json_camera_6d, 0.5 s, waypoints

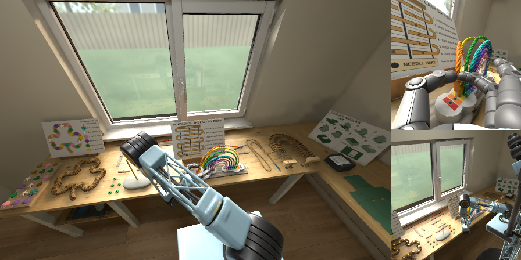R 28 265 949, 66 -59 46, 72 34 -60, 2, tips 0 -10 159, 30 94 177, 0 15 162, -30 94 176. Base. Camera 906, 0 -76 -65
{"arm": {"position": [0.028, 0.265, 0.949], "rotation": [-0.202, -0.733, -0.650, 0.722, 0.337, -0.604], "gripper": 0.002, "thumb": [0.000, -0.010, 0.159], "index": [0.030, 0.094, 0.177], "middle": [0.000, 0.015, 0.162], "ring": [-0.030, 0.094, 0.176]}, "base": [0.000, 0.000, 0.000]}

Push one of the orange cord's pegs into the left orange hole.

{"arm": {"position": [0.029, 0.267, 0.955], "rotation": [-0.211, -0.732, -0.648, 0.721, 0.332, -0.609], "gripper": 0.000, "thumb": [0.000, -0.001, 0.153], "index": [0.030, 0.094, 0.177], "middle": [0.000, 0.000, 0.153], "ring": [-0.030, 0.094, 0.176]}, "base": [0.000, 0.000, 0.000]}
